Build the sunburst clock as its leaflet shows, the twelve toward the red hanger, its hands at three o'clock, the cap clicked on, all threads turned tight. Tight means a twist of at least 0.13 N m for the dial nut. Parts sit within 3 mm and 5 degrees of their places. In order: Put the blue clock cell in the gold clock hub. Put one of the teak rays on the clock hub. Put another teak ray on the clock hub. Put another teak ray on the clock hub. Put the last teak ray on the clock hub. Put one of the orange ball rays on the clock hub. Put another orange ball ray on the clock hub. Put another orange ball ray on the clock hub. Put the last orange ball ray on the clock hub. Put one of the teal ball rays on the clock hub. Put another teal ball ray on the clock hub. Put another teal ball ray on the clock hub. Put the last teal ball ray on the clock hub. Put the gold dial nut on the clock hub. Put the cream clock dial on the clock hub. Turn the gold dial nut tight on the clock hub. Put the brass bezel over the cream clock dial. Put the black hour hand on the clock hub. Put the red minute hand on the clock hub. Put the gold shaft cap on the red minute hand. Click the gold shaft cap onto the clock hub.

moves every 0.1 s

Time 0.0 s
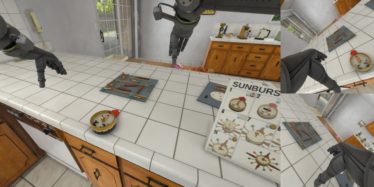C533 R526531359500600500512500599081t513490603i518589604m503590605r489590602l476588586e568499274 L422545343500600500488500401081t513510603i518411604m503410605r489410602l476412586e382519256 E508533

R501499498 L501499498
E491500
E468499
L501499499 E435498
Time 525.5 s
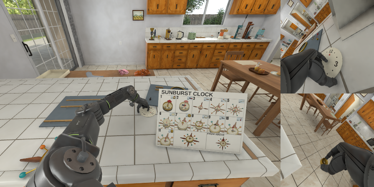C533 R658616310500600500591500542008t514526604i513555606m505538553r491536547l482535542e604569231 L501640410500600504403501474037t512495605i512426605m505463562r492466555l482467550e445585339 E548533

L500502498
hold
L500499498
hold
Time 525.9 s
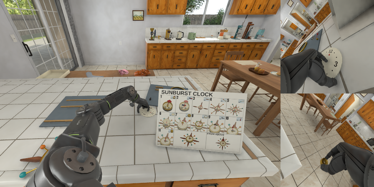C533 R658616310500600500591500542008t514526604i513555606m505538553r491536547l482535542e603569231 L501640411500600504403501474038t512495604i512426605m505463562r492466555l482467550e445585340 E548533

L499499499
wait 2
Lt501500500
Lt500497500i500503500
Lt500498500
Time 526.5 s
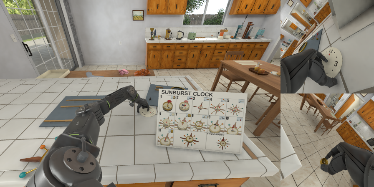C533 R658616310500600500591500542008t514526604i513555606m505538553r491536547l482535542e603569231 L501640410500600503403501474037t513495604i513427605m505463562r492466555l482467550e445585340 E548533

Lt500495500i500506500m500500498r500500499l500500499
Lt500495500m500500497r500500498l500500498
Lt500494500i500505500
Lt500494500i500504500m500500497r500500498l501500498
Lr500500498
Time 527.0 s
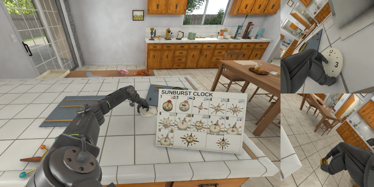C533 R658616310500600500591500542008t514526604i513555606m505538553r491536547l482535542e604569231 L501640411500600503403501474030t512491604i512433605m505463559r492466553l482467548e445585340 E548533

Lt500494500i500504500l500499498
Lr500499498
hold
Lt500496500i500502500r500499500
Lt500497500i500501500m500500501r500500501l501501501
hold
L500499498t500498500i501500500r500500501l500500501
L500498498t500501500i500498500m500500502r500500502l500500501
L499497498t500504500i500495500m500500503l500500501
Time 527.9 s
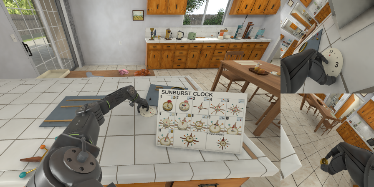C533 R658616310500600500591500542008t514526604i513555606m505538553r491536547l482535542e604569231 L501639410500600504403501474029t512490605i513433605m505463559r492465552l482466547e445585340 E548533

L499497498498500502500t501505500i500494500m500500503l500500501
L498497498r500500502l500500501
Lm500500501l500500501
Lt500501500l500500501
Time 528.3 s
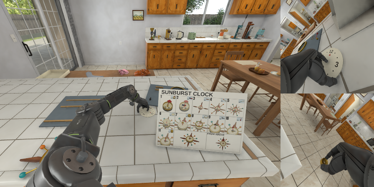C533 R658616309500600500591500542008t514526604i513555606m505538553r491536547l482535542e603569231 L500639410498600502403499474036t513494605i513427605m505463562r492465555l482467548e445584340 E548533

Lr500501501l500500501
hold
Ll500501501
hold
L501500498500499501500
L501501498
L501502498
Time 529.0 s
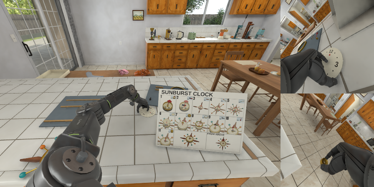C533 R658616309500600500591500542008t514526604i513555606m505538553r491536547l482535542e604569231 L500639410498600501404498473037t513495605i513427605m505464562r492466556l482468550e446584340 E548533

L500502498500500500500
hold
L500502498
hold
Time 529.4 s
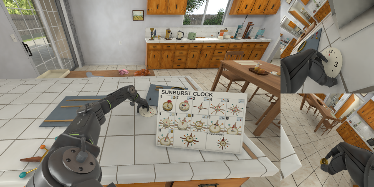C533 R658616310500600500591500542008t514526604i513555606m505538553r491536547l482535542e604569231 L501640410498600501404498473037t513495605i513427605m505464562r492466556l482468550e446585340 E548533

L500499498
hold
hold
hold
hold
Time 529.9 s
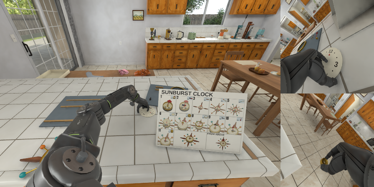C533 R658616310500600500591500542008t514526604i513555606m505538553r491536547l482535542e603569231 L501640410498600501404498473037t513495605i512427605m505464562r492466556l482468550e446585340 E548533

hold
Lt500499500i500502500
L499500499500500499500i500503500
Lt500497500i500505500m500500498r500500498l501499499
Lt500497500l501499498
Lt500497500i500504500m500500497r500500498
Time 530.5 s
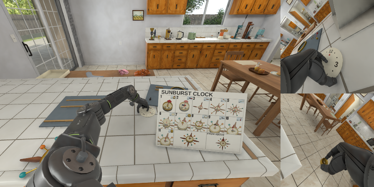C533 R658616310500600500591500542008t514526604i513555606m505538553r491536547l482535542e603569231 L500640410499600501404499473034t513493605i512430605m505463561r492466554l482467549e446585340 E548533

Lt500497500i501504500r500500498l500500498
Lt500499500i501500500m500500502r500500502l500500501
Lr500500502
hold
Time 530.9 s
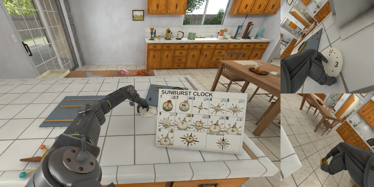C533 R658616310500600500591500542008t514526604i513555606m505538553r491536547l482535542e604569231 L500640410499600501404499473032t513491605i513430605m505463562r492466555l482467549e446585340 E548533

Ll500500501
hold
Li500500501
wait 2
L499500496500501500500t500498500i500503500
L495500494t500497500i500504500m500500498r500500499l500500499
L492500491r500500498l500500498
